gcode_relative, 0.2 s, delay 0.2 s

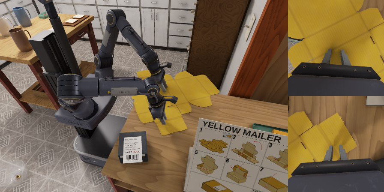R 587 -195 29, 29 3 -96, 7 -100 -1, 20. L 542 55 18, 42 -1 -91, -1 -100 0, 30. Base. Camera 668 -711 710, -24 68 -70, 96 28 -5

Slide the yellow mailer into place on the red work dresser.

T1 G91 G1 X30.4 Y15.6 Z-2.8 A0.6 B-2.5 C5.6 S20.1
T2 G91 G1 X0.0 Y0.0 Z0.0 A0.0 B0.0 C0.0 S29.9
